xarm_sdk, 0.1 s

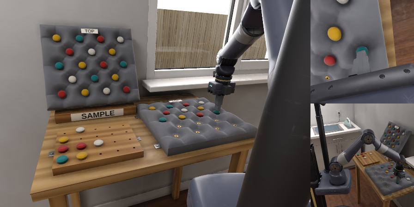R 596 -32 36, 1 1 -100, 36 -93 0, 0. Base. Camera -195 273 359, 93 -2 -37, -1 -100 5
arm.set_servo_cartesian([595.9, -31.6, 36.0, -179.8, -0.4, 21.4])
arm.set_gripper_position(0)
base.move(0.0, 0.0, 0.0)

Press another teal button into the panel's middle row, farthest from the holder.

arm.set_servo_cartesian([595.5, -31.5, 34.2, -179.8, -0.4, 21.4])
arm.set_gripper_position(2)
base.move(0.1, -0.1, 0.0)
